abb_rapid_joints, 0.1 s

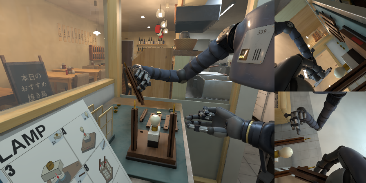R joints 35 38 -32 86 128 -78 -122, 507 -105 232, 30 79 -53, -65 58 49, 15, tips 15 31 124, 24 61 126, 6 61 125, -10 43 56, -22 42 51. L joints 46 62 -121 136 -85 -50 24, 328 93 173, 98 -20 -4, 20 98 7, 36, tips 15 -22 125, 24 -72 126, 6 -72 125, -10 -40 66, -21 -39 60. Torso joints 765. Base. Camera 482 520 380, 4 -97 -24, -100 -5 2
T_ROB_R: MoveAbsJ [34.7,38.1,-32.2,86.2,128.0,-77.7,-122.3], vmax, fine, tool0;
T_ROB_R: g_MoveTo 15.0;
T_ROB_R: Set_thumb [15.2,31.4,124.3];
T_ROB_R: Set_index [23.6,61.4,125.7];
T_ROB_R: Set_middle [6.1,61.4,124.9];
T_ROB_R: Set_ring [-10.4,43.1,55.7];
T_ROB_R: Set_little [-22.0,41.5,51.1];
T_ROB_L: MoveAbsJ [46.3,62.3,-121.0,136.3,-84.9,-50.3,24.4], vmax, fine, tool0;
T_ROB_L: g_MoveTo 35.5;
T_ROB_L: Set_thumb [14.6,-21.6,124.5];
T_ROB_L: Set_index [23.7,-72.0,125.8];
T_ROB_L: Set_middle [6.1,-72.2,125.0];
T_ROB_L: Set_ring [-10.2,-40.3,65.9];
T_ROB_L: Set_little [-21.2,-38.9,59.5];
Set_torso [765.0];
Set_base [0.0,0.0,0.0];

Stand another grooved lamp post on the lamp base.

T_ROB_R: MoveAbsJ [36.3,35.8,-33.9,83.0,125.5,-83.4,-130.2], vmax, fine, tool0;
T_ROB_R: g_MoveTo 0.0;
T_ROB_R: Set_thumb [16.2,46.4,120.4];
T_ROB_R: Set_index [22.6,52.4,122.7];
T_ROB_R: Set_middle [6.1,56.4,122.9];
T_ROB_R: Set_ring [-10.7,42.6,56.2];
T_ROB_R: Set_little [-21.2,40.7,51.8];
T_ROB_L: g_MoveTo 35.6;
T_ROB_L: Set_thumb [14.7,-21.5,124.5];
T_ROB_L: Set_index [23.7,-72.1,125.8];
T_ROB_L: Set_middle [6.1,-72.3,124.9];
T_ROB_L: Set_little [-21.6,-39.1,58.9];
